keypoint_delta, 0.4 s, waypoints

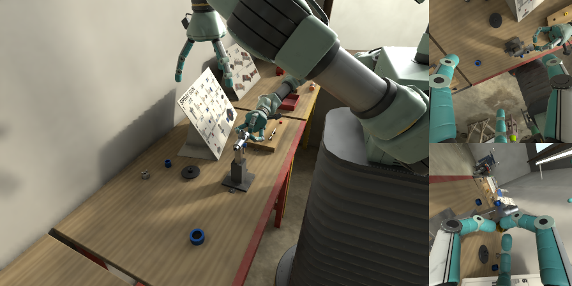R 90 480 743, -46 -1 -89, -70 -61 36, 19, tips 0 -17 131, 16 -2 131, -9 18 131. L -26 212 633, 0 100 0, 40 0 92, 142, tips 0 82 147, 71 -41 147, -71 -41 147. Base. Camera 644, -3 57 82, 100 6 0

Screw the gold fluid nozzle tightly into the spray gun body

R510499520508507495494493503t500494501i505513501m491495502 L501500500 B500500500
